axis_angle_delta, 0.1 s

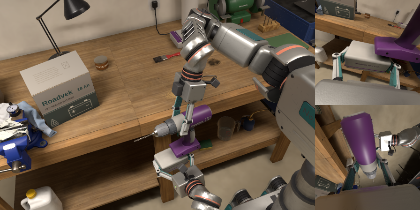R 450 -262 204, 28 16 -95, -11 99 13, 55. L 489 -271 13, 11 -95 -30, -99 -12 1, 113. Camera 667 284 886, -18 -69 -70, -94 32 -7

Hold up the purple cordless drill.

right position: -0.1 0.0 0.3; rotation: -0.21 0.95 -0.23 0.1; gripper: 4.5
left position: -1.6 -0.2 1.0; rotation: -0.26 -0.97 -0.01 1.1; gripper: 10.3
